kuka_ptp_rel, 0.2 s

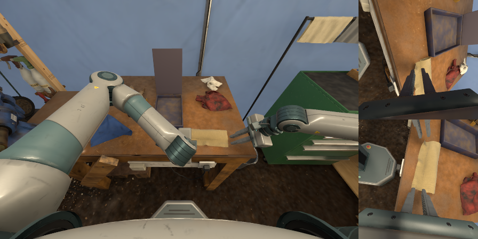R joints 88 74 -107 137 -111 53 -24, 450 -272 102, 24 34 -91, 97 -1 25, 22. L joints 83 6 -110 137 -142 100 41, 443 -44 102, 58 -14 -80, 81 0 59, 22. Torso joints 773. Base. Head 0 50. Camera 132 -3 642, 64 0 -77, 0 -100 0

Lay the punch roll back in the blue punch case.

L: PTP_REL {A1 0.25, A2 -0.09, A3 -0.21, A4 0.07, A5 0.10, A6 -0.14, A7 0.30}
